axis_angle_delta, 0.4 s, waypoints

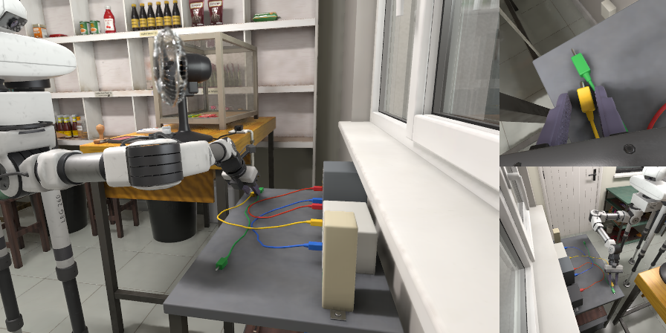R 635 469 759, 20 64 -75, 96 -28 1, 30. Base. Camera 927 -535 1095, -28 93 -23, 96 28 -3

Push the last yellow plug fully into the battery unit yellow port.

position: 0.0 0.0 0.0; rotation: -0.65 0.74 0.18 0.1; gripper: 0.0
base: 0.0 0.0 0.0
